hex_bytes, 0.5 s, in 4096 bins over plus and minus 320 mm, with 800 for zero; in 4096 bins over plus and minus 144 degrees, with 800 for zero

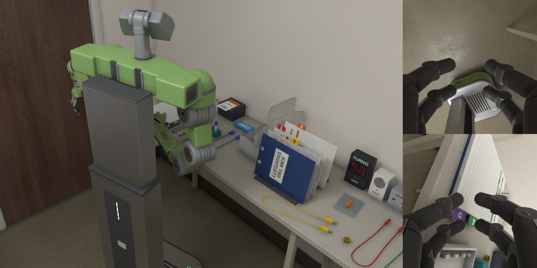R -190 1137 1834, 1 50 87, 13 -86 49, 12, tips 19 -14 147, 18 13 146, -18 14 146, -18 -14 147. L -599 1092 1860, 0 100 0, 86 0 51, 33, tips 18 25 147, 18 -25 147, -18 -25 147, -18 25 147. Base. Camera 1198, 1 55 83, 100 -2 0

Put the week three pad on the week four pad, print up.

80784D7C2800800800E59800800800800800800800800800800800800800800800800800800BBE800800800800800800800800800800800800800800800
